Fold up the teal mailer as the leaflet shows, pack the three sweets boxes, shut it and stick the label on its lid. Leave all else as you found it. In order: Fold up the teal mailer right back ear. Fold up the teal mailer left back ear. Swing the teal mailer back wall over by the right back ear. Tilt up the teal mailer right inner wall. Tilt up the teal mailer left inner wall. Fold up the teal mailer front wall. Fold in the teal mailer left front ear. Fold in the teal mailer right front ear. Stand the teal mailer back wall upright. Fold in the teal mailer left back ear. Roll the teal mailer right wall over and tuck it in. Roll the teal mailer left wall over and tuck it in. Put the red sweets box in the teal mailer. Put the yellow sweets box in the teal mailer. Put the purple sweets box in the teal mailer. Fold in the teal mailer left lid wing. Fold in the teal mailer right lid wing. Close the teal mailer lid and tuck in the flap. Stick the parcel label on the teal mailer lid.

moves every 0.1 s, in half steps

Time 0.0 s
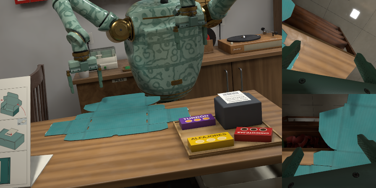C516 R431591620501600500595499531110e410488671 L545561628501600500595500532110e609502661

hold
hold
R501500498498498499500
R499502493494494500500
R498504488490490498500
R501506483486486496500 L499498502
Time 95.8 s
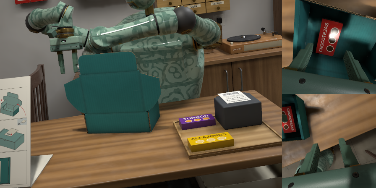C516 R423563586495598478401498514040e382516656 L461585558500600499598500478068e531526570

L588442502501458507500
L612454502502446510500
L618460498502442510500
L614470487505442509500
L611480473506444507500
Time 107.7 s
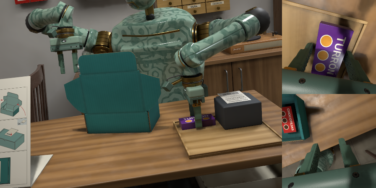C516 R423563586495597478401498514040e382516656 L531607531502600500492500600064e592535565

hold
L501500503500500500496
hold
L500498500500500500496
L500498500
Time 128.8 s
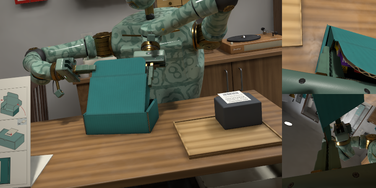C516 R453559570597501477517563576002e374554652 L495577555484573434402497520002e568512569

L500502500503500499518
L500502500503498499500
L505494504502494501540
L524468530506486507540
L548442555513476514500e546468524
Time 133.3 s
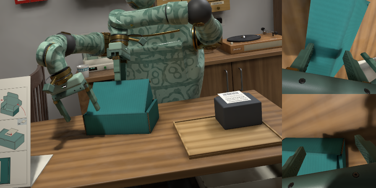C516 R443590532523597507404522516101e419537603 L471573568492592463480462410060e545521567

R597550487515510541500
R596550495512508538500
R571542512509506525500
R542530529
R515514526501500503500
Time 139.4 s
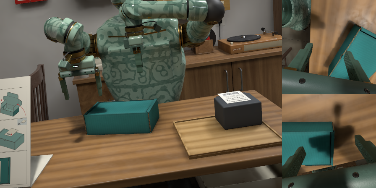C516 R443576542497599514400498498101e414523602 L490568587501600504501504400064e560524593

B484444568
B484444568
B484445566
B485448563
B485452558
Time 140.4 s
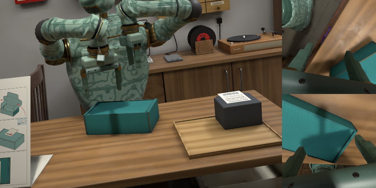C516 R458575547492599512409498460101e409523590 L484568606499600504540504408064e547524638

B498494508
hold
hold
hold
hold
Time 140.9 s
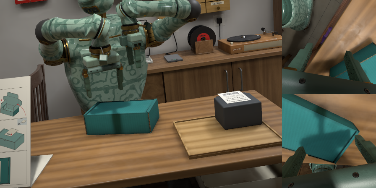C516 R459576547492599512409498458101e409523590 L484568606499600504541504409064e546524640

hold
hold
R473488523493498497460 L535502484483508504472
R446478545486496492460 L569504466466518509500
R431466562480494490460 L590506456454522511500
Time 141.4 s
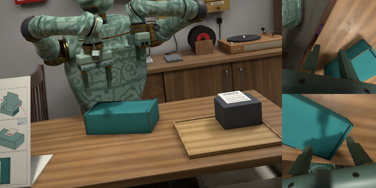C516 R452573552496600505410498457059e397519590 L493569602495599489533491406036e554526644

R426466567479494489472 L596506452450524511500
R422466567479494489500 L601508447448524511500
R419466568479494489500 L602508448447524508500
R419466570480494490500 L602508448446522503500
R419468570480494490500 L601506447445520503500
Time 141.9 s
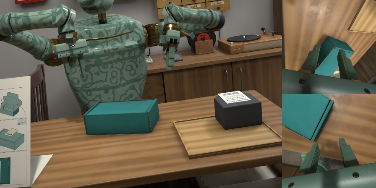C516 R432565569506599486412499452040e362514600 L520571588482583448515450415036e576541666

R439476552485494494500 L601506445445520503500
R469488526 L601508447445520501500
R493496506500500500500 L603510446444518500500
R500500500 L601508445444516500500e514544560
R499500502500500500500 L598506448444514498500e507538544
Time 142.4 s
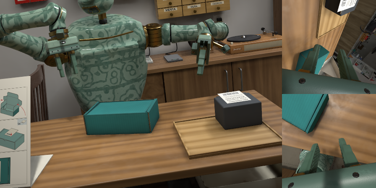C516 R426563574509598481413499451040e351516606 L546574575470550419502415447036e584556687

L593504450445510496500
R500498500 L590506451445508496500
R500498500 L586504450450506496500e481588483
L580504454454504496500e466612466
L553506472468502499500
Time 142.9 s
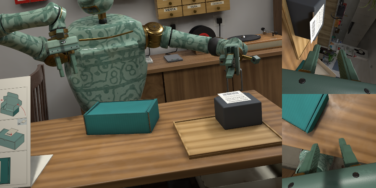C516 R426563574509598481413498450040e351516606 L568575563465513407494401488036e581574686

hold
L501496498
hold
L498502499
L495524491
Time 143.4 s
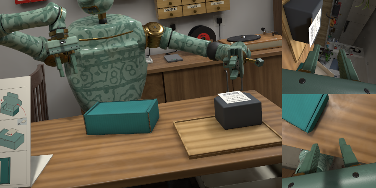C516 R426563574509598481413498450040e351516606 L569576562465510407495401491036e579579685

L490548483
L487558475
L488554471
L486536466
L482518460
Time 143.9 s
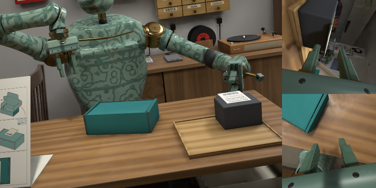C516 R426563574509598481413498450040e351516606 L566588555465510407495400491036e573586678

L482506455
L482504455
L488502471
hold
hold
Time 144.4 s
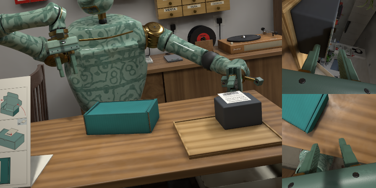C516 R426563574509598481413498450040e351516606 L563589547465510407495400491036e570587669

L499498502500500500464
hold
hold
hold
hold
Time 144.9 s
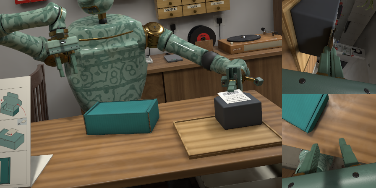C516 R426563574509598481413498450040e351516606 L563589547465510407496400491000e570587669

hold
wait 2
L499496502
L500478506
L500454515
L507428535
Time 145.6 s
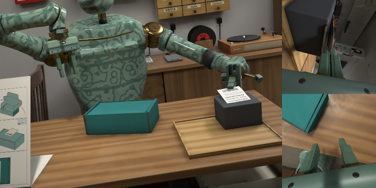C516 R426563573509598481413498450040e351516606 L563585548465510407496400491000e572584671

L512418549
L509440536
hold
L499498502
hold
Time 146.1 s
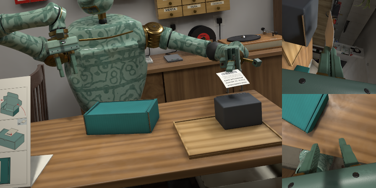C516 R426563573509598481413498450040e351516606 L565574555465510407495401491000e577578677

hold
B498504497
B497509493
B496510491
hold
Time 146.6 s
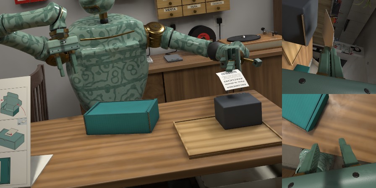C516 R426563575509598481413498451040e351516609 L565574555464510407495401491000e579578677

L498498499
hold
hold
hold
hold
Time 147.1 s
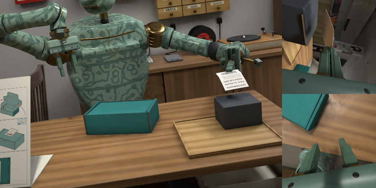C516 R426563576509598481412498452040e351516609 L565574555463510408495401491000e579578677

hold
hold
hold
R537500470506520500504 L449500507500504500500
R577504437513540499500 L399502514501510498500
R599506420517550501500 L376506515503512499500
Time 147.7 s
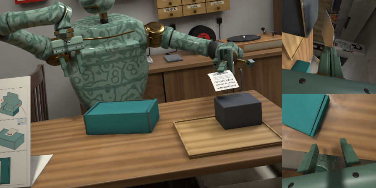C516 R433563570506599484407500464044e361514604 L555574556460510409494401491000e579577678

R596506421515550500500 L376506515502512501500
R583504433513544501500 L387502515500510500500
R572504441510540502500 L402500515500510500500
R567502444508536501500 L412500513500510500500e495490481
R566504447508534501500 L412502513502508501500
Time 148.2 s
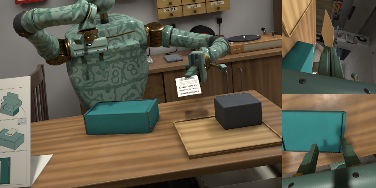C516 R454564553501600494400501502044e392514595 L528575558453511413493401491000e580570674

R562504446507534503500 L415504512502508501500
R557504452507532503500 L417502511500508500500
R538502471504520502500 L401502513498510499500
L385502515498510499500e454556461
L374502516500510500500e445552455
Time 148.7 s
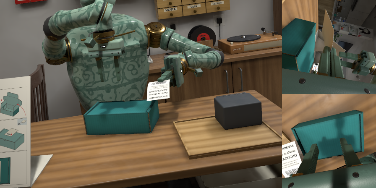C516 R466565544498600500403498523044e416520595 L503576561446511417493401491000e571584666

L372502516500512500500e439548455
R502498501 L376504517497512501500e434546455
L383504516497512501500e435540459
L425502512e457524473
L472500505e484508491
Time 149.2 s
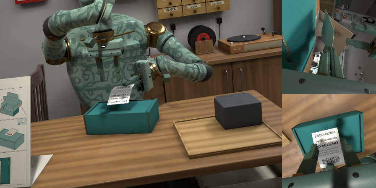C516 R466565544498600499403498523044e416520595 L474577564439510422493401493000e556594656

hold
L502498501
R499506502 L499502502
R499540502500502500500 L499514502507500499500
R500578500 L500528500515500495500
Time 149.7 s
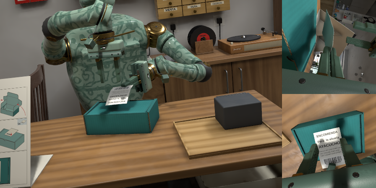C516 R466566544498600499403498523044e414521594 L473578564439511422493401492000e556595656

R500592500 L500534500519502495500
R502582501 L500536500519502495500
R501568503 L501534503518502494500e508482492
R499560502 L501532503518500494500e508482492
R499544502 L499522502512500497500
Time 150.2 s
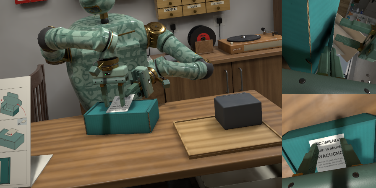C516 R466589544498600499403498523044e410531590 L474588564439527426488404475000e557591654

R499528502 L499508502504500500510
R499512502
hold
hold
L503498503
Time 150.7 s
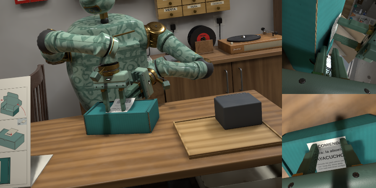C516 R466592544498600499403499523044e410532589 L473589564439529426488404473010e557591654

L517490520
L535484541
L544480551
L543480548
L526488531
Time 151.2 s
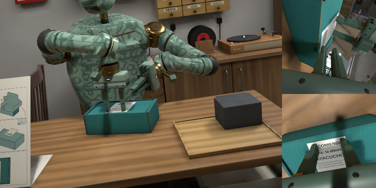C516 R466592544498600498403499523044e409532589 L481586573439529426488404473010e566589662

L509494510
hold
hold
hold
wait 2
L501500498e505490498
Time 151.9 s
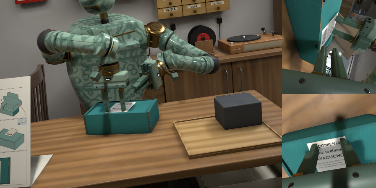C516 R466592544498600499403499523044e410532589 L483585575439529426488404473010e567589664

Le505490498
hold
hold
R502492512 L509484510500500500540
R506482522 L519468521500500500540
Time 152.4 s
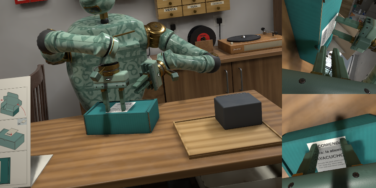C516 R466592544498600499403499523044e409532589 L483585575439529426488404473012e568587664

R507494529 L525458528500500500540
R507516529 L523460527500500500540
R503522519 L513476514
R501506507 L505490504
R503494514
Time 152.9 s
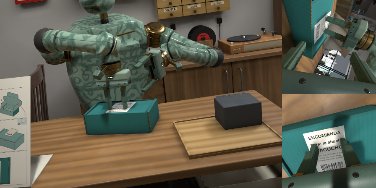C516 R467592549498600498403499523044e407530589 L488576580439529426488405473090e572583667

R505482524
R507494529
R505516528
R504522517
R501506507
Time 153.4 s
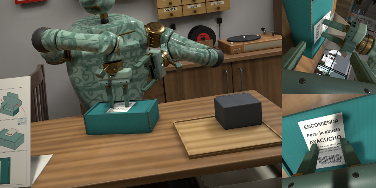C516 R469592555499600498403499523044e405529589 L488576580439529426488404473090e572582667

R504492517
R507482525
R506494526
R504516526
R504522517
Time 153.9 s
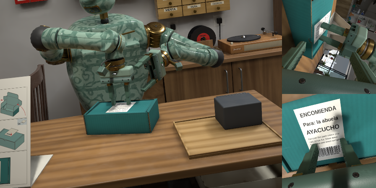C516 R470592560499600499403499523044e404529589 L488576580439529426488404473090e572583667

R503506508
R504492517
R507482525
R506492526
R506516526
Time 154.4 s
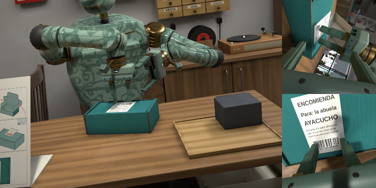C516 R471591564499600499403499523044e403527590 L488576580439529426488404473090e572583667

R504522517
R502508505500500500469
R499492502
R500480500
R498492495
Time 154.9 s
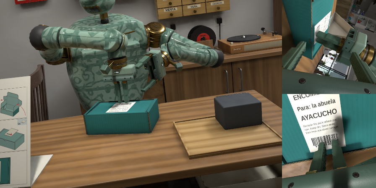C516 R471592566498600499403499523013e403527590 L488577580439529426488405473090e572583667

R498516495
R497522497
R499506497
R497490486
R492480473
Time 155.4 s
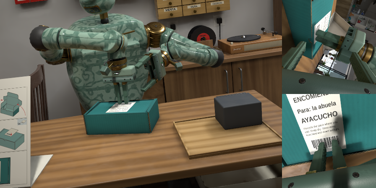C516 R471592564499600499403499523013e404528590 L488576580439529426488404473090e572583667

R490494468
R490516472
R494520482
R498506490
R496492483
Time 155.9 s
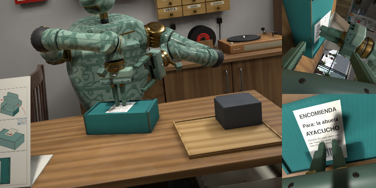C516 R470592559499600499403499523014e404529589 L488576581439528426488404473090e572583667

R493480471
R492494468
R492516473
R494520482
R498506490
